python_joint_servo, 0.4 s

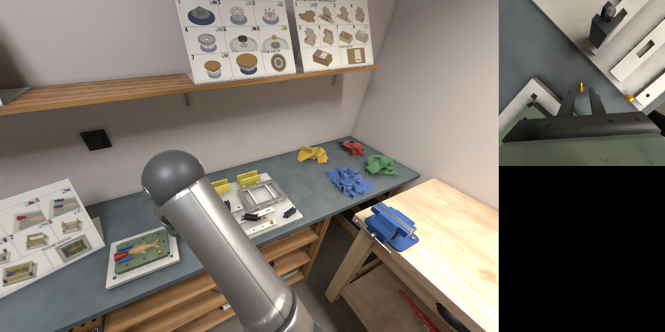R joints -27 42 -9 105 -10 28 70, 554 151 892, 16 -13 -98, -65 -76 0, 27. Torso joints 578. Base. Camera 12 114 1604, 73 -33 -60, -41 -91 0
arm.servo_j([-0.478, 0.727, -0.153, 1.830, -0.167, 0.493, 1.216])
arm.gripper.move(0.027)
torso.move(0.578)
base.move(0.000, 0.000, 0.000)

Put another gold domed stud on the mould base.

arm.servo_j([-0.486, 0.763, -0.161, 1.827, -0.163, 0.462, 1.235])
